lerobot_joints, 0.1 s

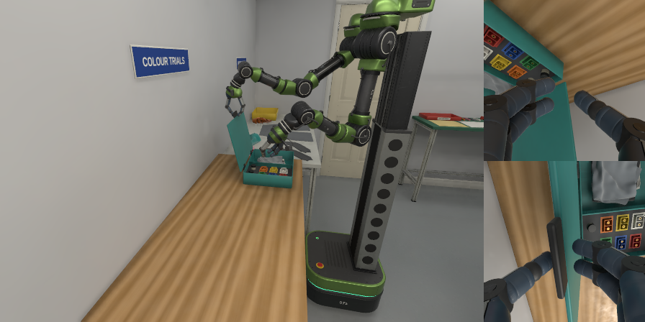R joints -28 50 63 -15 -82 -155, 704 78 1202, -9 0 -100, -100 -1 9, 17, tips 0 -17 145, 12 17 146, -12 17 146. L joints 39 -2 120 20 -73 -160, 484 402 1101, 37 -37 -85, 71 71 0, 19, tips 0 19 146, 12 -18 147, -12 -18 147. Torso joints 799. Base. Camera 377 1436 1494, 20 -90 -38, -98 -21 0
{"right_j1.pos": -27.5, "right_j2.pos": 50.3, "right_j3.pos": 63.3, "right_j4.pos": -15.2, "right_j5.pos": -81.7, "right_j6.pos": -154.8, "right_grip.pos": 13, "right_thumb_x.pos": 0.0, "right_thumb_y.pos": -17.3, "right_thumb_z.pos": 145.0, "right_index_x.pos": 11.5, "right_index_y.pos": 16.7, "right_index_z.pos": 146.2, "right_middle_x.pos": -11.5, "right_middle_y.pos": 16.7, "right_middle_z.pos": 146.2, "left_j1.pos": 38.6, "left_j2.pos": -2.4, "left_j3.pos": 120.4, "left_j4.pos": 20.2, "left_j5.pos": -72.5, "left_j6.pos": -159.7, "left_grip.pos": 15, "left_thumb_x.pos": 0.0, "left_thumb_y.pos": 18.7, "left_thumb_z.pos": 145.5, "left_index_x.pos": 11.5, "left_index_y.pos": -17.9, "left_index_z.pos": 146.9, "left_middle_x.pos": -11.5, "left_middle_y.pos": -17.5, "left_middle_z.pos": 147.2, "t1.pos": 799.3, "forward.pos": 0.0, "left.pos": 0.0, "turn_left.pos": 0.0}

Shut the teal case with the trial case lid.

{"right_j1.pos": -29.1, "right_j2.pos": 44.6, "right_j3.pos": 74.4, "right_j4.pos": -17.2, "right_j5.pos": -84.7, "right_j6.pos": -154.9, "right_grip.pos": 0, "right_thumb_x.pos": 0.0, "right_thumb_y.pos": -2.8, "right_thumb_z.pos": 138.8, "right_index_x.pos": 11.5, "right_index_y.pos": 5.8, "right_index_z.pos": 142.0, "right_middle_x.pos": -11.5, "right_middle_y.pos": 5.8, "right_middle_z.pos": 142.0, "left_j1.pos": 38.6, "left_j2.pos": -2.4, "left_j3.pos": 120.4, "left_j4.pos": 20.2, "left_j5.pos": -72.5, "left_j6.pos": -159.7, "left_grip.pos": 15, "left_thumb_x.pos": 0.0, "left_thumb_y.pos": 19.3, "left_thumb_z.pos": 145.8, "left_index_x.pos": 11.5, "left_index_y.pos": -18.1, "left_index_z.pos": 146.1, "left_middle_x.pos": -11.5, "left_middle_y.pos": -17.9, "left_middle_z.pos": 146.4, "t1.pos": 799.3, "forward.pos": 0.0, "left.pos": -0.1, "turn_left.pos": 0.0}
